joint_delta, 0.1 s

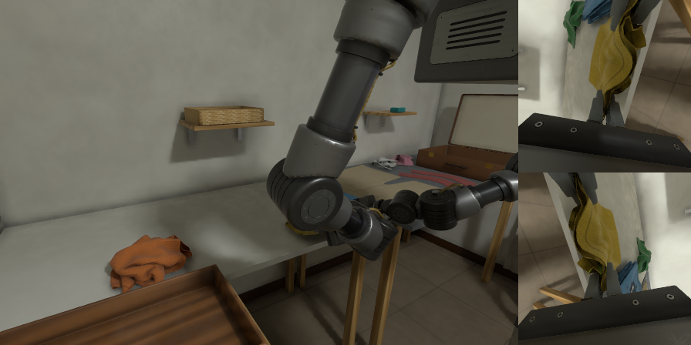R joints 3 1 -66 71 38 -20 -66, 429 45 823, 80 30 -52, 53 6 85, 8. L joints 10 22 -88 84 65 -36 -50, 411 157 825, 84 0 -54, -54 -6 -84, 7. Torso joints 945. Base. Camera -234 586 1234, 90 -33 -29, -34 -94 0

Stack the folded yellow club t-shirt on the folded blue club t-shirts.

R523515510587481380479498 L526527521597482412460498 B500500500
